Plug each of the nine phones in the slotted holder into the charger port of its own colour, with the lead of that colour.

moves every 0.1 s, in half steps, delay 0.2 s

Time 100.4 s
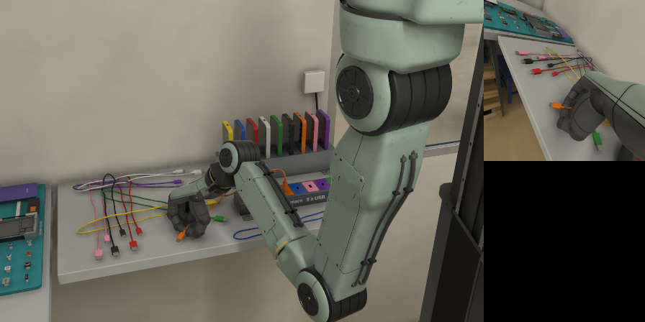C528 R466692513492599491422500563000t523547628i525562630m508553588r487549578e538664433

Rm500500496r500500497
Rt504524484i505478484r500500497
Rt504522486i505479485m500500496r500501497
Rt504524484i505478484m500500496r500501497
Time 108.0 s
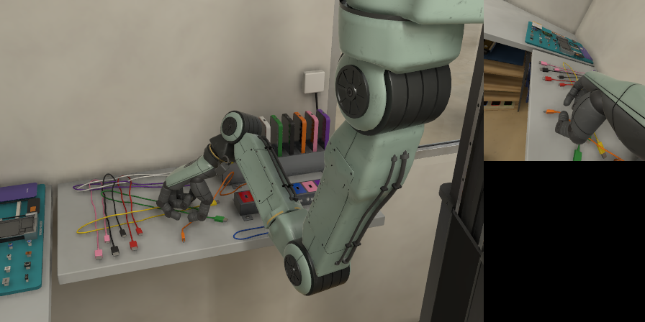C528 R465682514497599488402500521005t522539629i524575631m508552589r487548579e532659448

R494498500500476500500
R497498500500486500500
hold
R500500500499498501500
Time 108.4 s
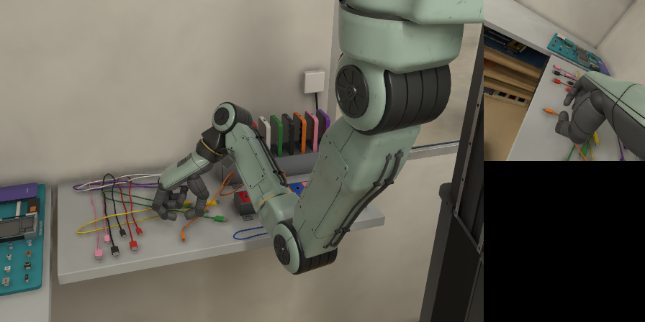C528 R463682515501599488400500493005t522539629i524575631m508552589r487548579e528655456

hold
hold
R500514497
R500528494500502500500
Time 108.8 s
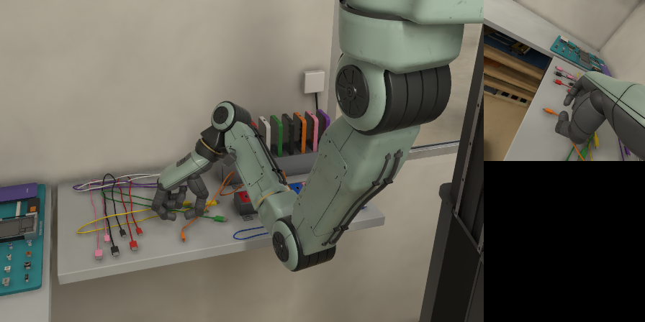C528 R463682515500599488401499489005t522539629i524575631m508552589r487548579e528655457

R501538493501504499500
R502540494
R501532496
R500520497
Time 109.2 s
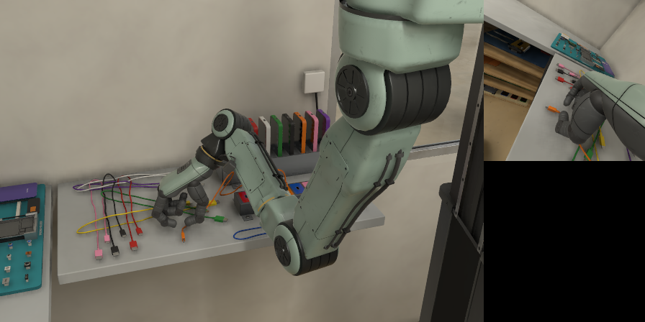C528 R463688514501599488400500491005t522539629i524575631m508552589r487548579e529656455

hold
hold
Rt500501500i500498500
Rt500504500i501495500
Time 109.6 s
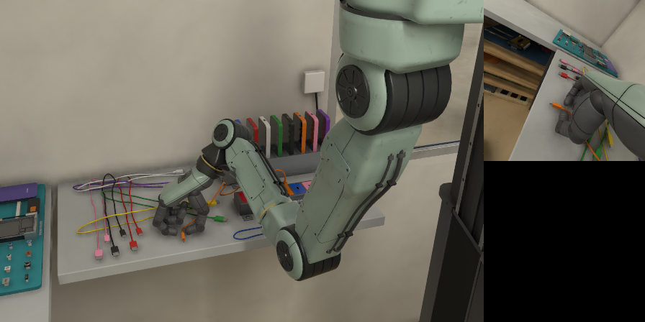C528 R463692513501599488400500491005t522539628i524574630m508552589r487548579e529657453

hold
Ri500496501
Rt500502501i500496501
Rt500502501i500496501
Rt500503500i501495500
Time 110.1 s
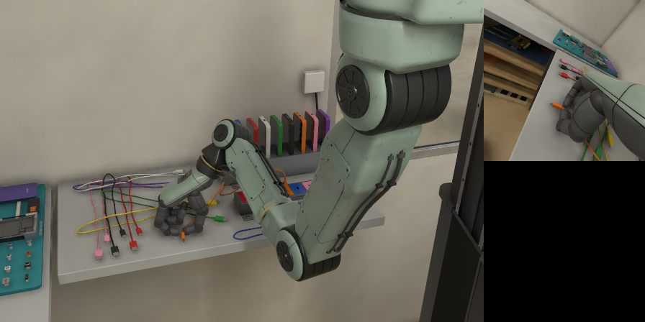C528 R463692513501599488400500491000t522543628i525569630m508552589r487548579e529657453

Rt500504500i501495500
Rt500504500i501495500
hold
Rt500504500i500495499
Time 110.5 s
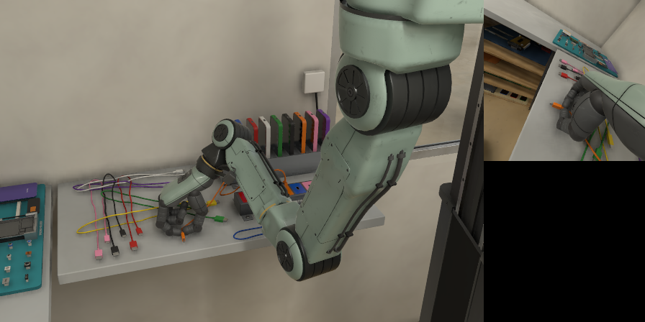C528 R463692513501599488400500491000t523546628i526564631m508552589r487548579e529657453

Rt500500499i500499499
Rt501511494i502489493m500500498r500501498
Rt503522486i504480485m500500496r500500496
Rt505529480i507474479
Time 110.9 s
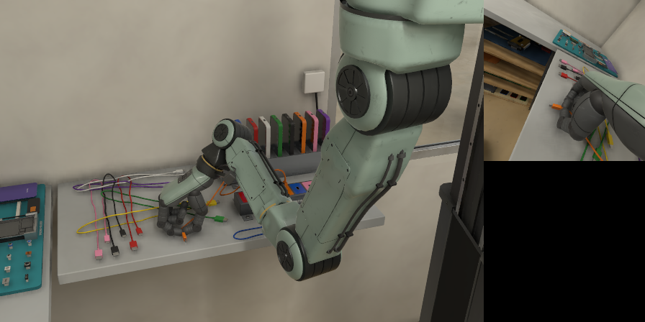C528 R463692513501599488400500491000t523546629i525562631m508552589r487548579e529657453

Ri506475480m500500496r500500496
R500502500t505528480m500500496r500500497
Rr500500497
Rm500500496r500501497
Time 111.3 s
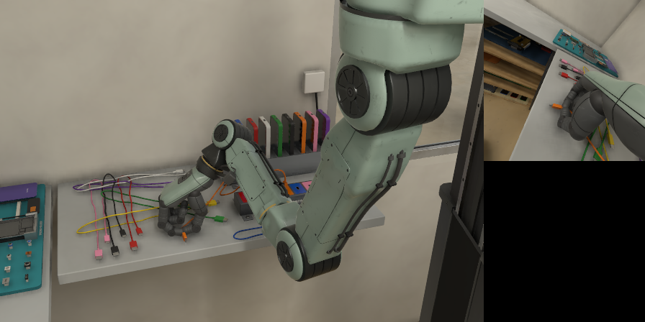C528 R463692513501599488400500491000t522549627i526560629m508552584r487548575e530657453

Rm500500496r500501497
Rr500501497
Rm500500497r500501497
Rm500501497
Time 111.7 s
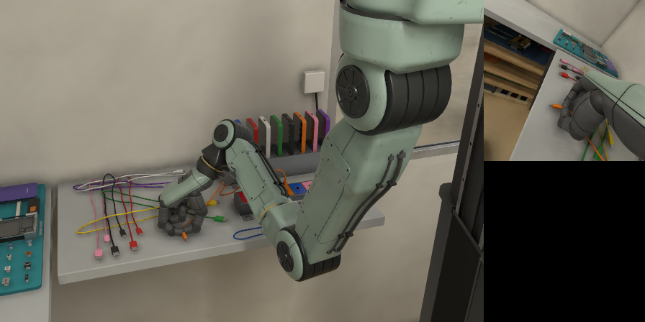C528 R463692513501599488400500491000t522549627i526560629m508552579r487549571e530657453

R500494500r500501498
R500486500m500501498r500502499
R500474500i506475480
R500468500t505527482i506476481r500501499
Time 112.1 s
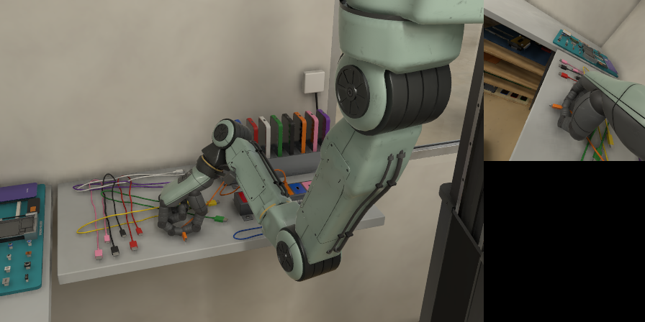C528 R463691513501599488400500491000t522549628i526560629m508553576r487550568e530657453

R500478500t504523485i505479484m500501499r500501498
Rt504520488i504482487m500501497r500501497
Rt503516491i503485490
Rt503513493i503487492m500500499r499500500
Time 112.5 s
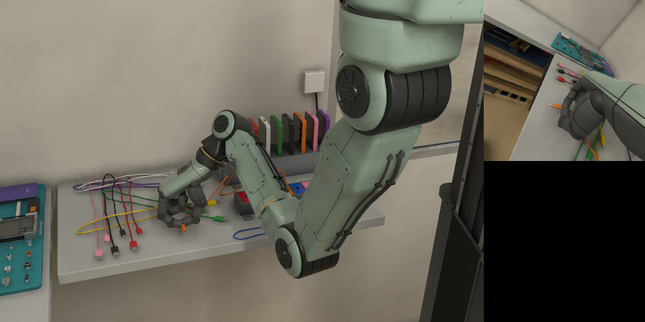C528 R463686513501599488400500491000t522549628i526560629m508554575r486552566e529656454

Rm500500501r500500501
Rm500500502
Rt503514492
R500498500r500499501
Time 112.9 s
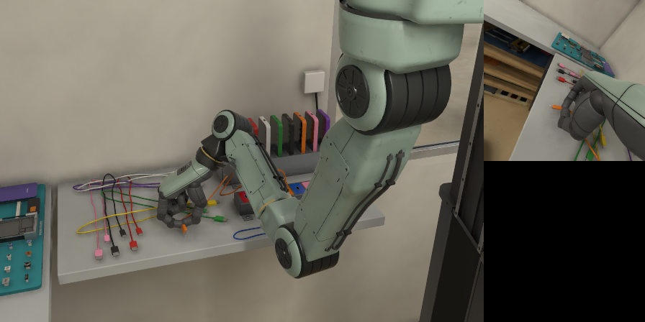C528 R463686513501599488400500491000t522548628i526560629m508555574r486552566e529656454

R500488503503500500500m500500501
R503476505506502500500
R506460514510502501500
R511444526516502503500
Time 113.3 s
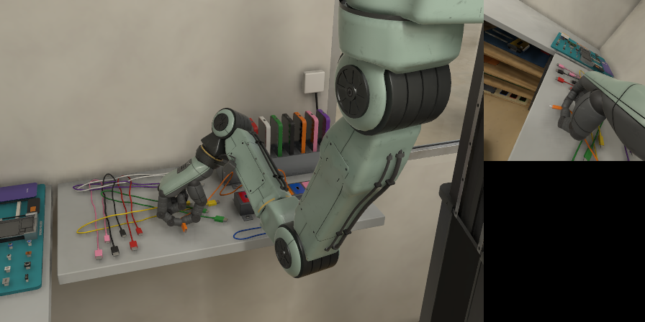C528 R464685514501599490400500492000t522548628i526560629m508555575r486552567e529656454

R518428540521502503500
R526418552526502501500
R529412566528504501500t503517490i503485490
R534412576528506501500t504520488i504482488
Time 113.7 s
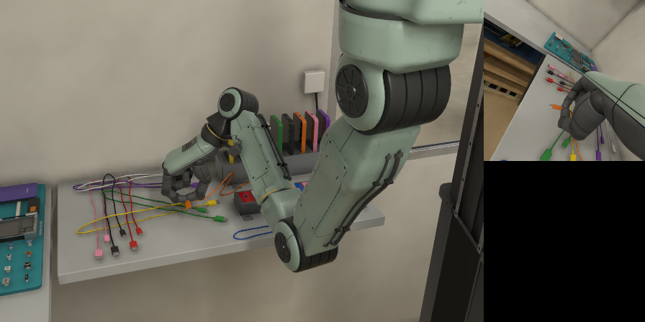C528 R467671521499600503400499493000t522548628i526560629m508555575r486552567e529655457

R537414579530504502500t505523485i505480485
R543416578530504502500t504522486
R554422572530504502500
R563430564530504502500t504520488i504482488
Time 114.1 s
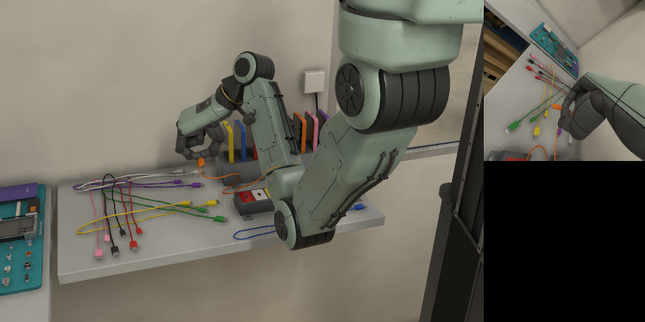C528 R475651539497597526400498496000t522549628i526560629m508555575r486552567e529650466

R578442553530504502500t503517490i503485490r500501500
R592450547530504502500
R604464539530506502500
R614474534531506504500t504520488i504482487
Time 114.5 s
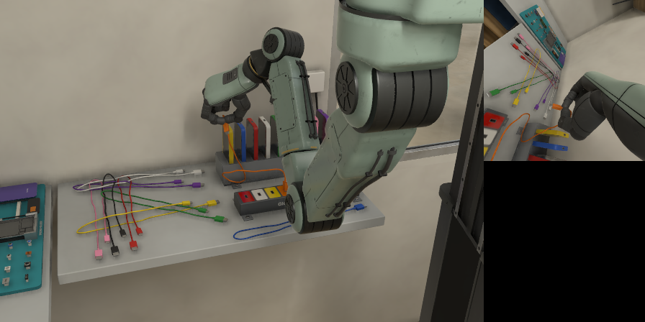C528 R490636554496588547400497499000t522548628i526560630m508555575r486552567e534647474

R617480534533504502500t504522486i504480485
R614484540531504501500t505525483i505477482r500499500
R602484551530506502500t506527481i506475480
R586486563530506502500t506528480i506474479
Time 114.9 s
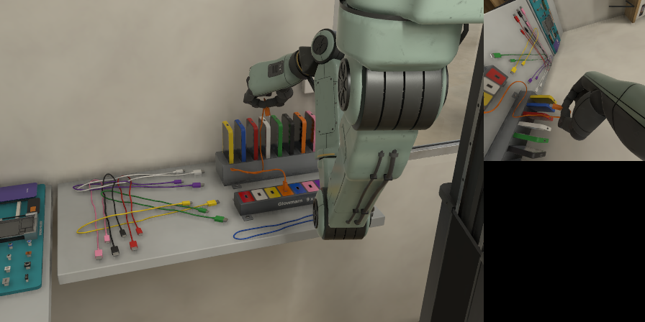C528 R516630563496574567400494501000t521549628i526560630m508555575r486552567e547649471

R564492576531504501500
R546502587531506501500t506528480
R528518589528506501500i506474478
R513530584526504501500
